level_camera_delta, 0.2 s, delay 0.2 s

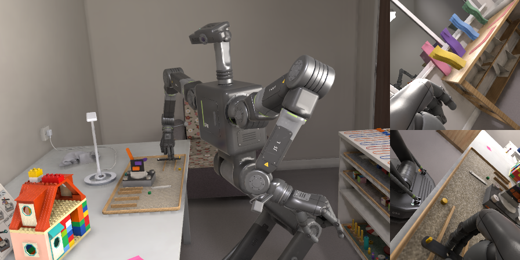R -175 655 2017, 0 100 0, -3 0 -100, 11, tips 15 32 124, 24 58 126, 7 59 125, -10 40 59, -21 39 54. L 305 526 885, 44 89 -9, -76 42 49, 35, tips 15 -12 124, 15 -81 125, 7 -44 74, -10 -41 66, -22 -39 60. Base. Camera 696, -2 24 97, 100 7 0

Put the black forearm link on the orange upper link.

R500490500500500500489t502517494i498491497m499491496r499502497l500501498 L500500500500500500501t500500500i500500500m499500499r500500500l500500500 B500500500
